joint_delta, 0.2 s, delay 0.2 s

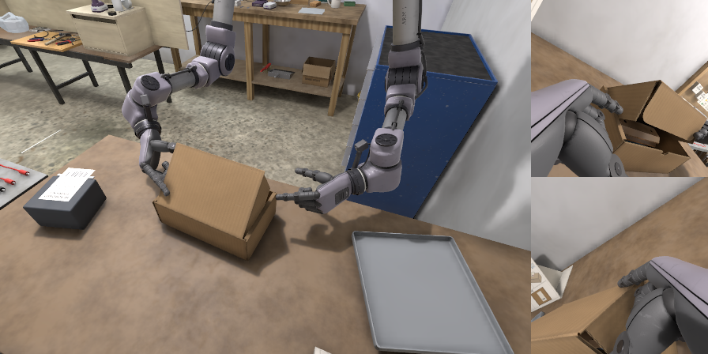R joints 13 2 86 56 -65 29, 554 -92 119, -9 94 -34, 95 -3 -32, 71, tips 16 -10 123, 26 107 124, 5 44 74, -11 40 66, -27 38 59. L joints -5 18 93 95 -50 -2, 455 159 100, 2 -97 -24, -100 -2 0, 70, tips 15 12 123, 25 -100 126, 5 -44 74, -11 -40 66, -27 -38 60. Torso joints 591. Base. Camera 892 303 561, -65 -32 -69, -44 90 1

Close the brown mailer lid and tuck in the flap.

R468507491573583339497t498503501i500502499m500500500r500500500l500500500 L508465681157428724500t500500500i500496498m500500500r500500500l500500500 B500500500
